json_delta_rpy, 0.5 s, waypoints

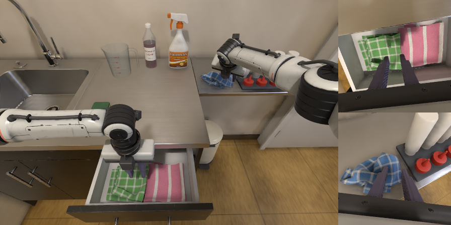R 788 -287 955, 56 -36 -74, -54 -84 0, 35. L 365 105 862, 0 0 -100, 0 -100 0, 28. Base. Head 0 46. Camera 151 0 1371, 70 0 -72, 0 -100 0

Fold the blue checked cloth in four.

{"right": {"position": {"x": -6.8, "y": -11.4, "z": -26.0}}, "base": {"forward": 0.2, "left": 0.0, "turn_left": 0.0}, "head": {"pan": 0.0, "tilt": -0.1}}
